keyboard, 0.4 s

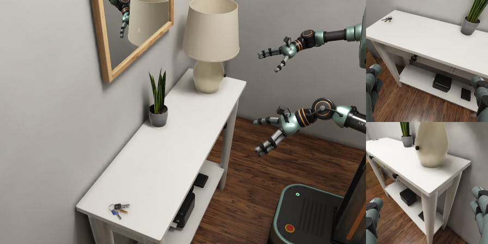R 446 891 1572, -86 38 -35, -38 -2 92, 126, tips 0 -75 146, 12 74 147, -12 74 147. L 278 824 935, -81 59 8, 9 -3 100, 126, tips 0 75 145, 12 -74 147, -12 -74 147. Camera 984, 1 63 77, 100 -2 0

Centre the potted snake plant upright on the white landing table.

R> f36 L> a1 f36 s1
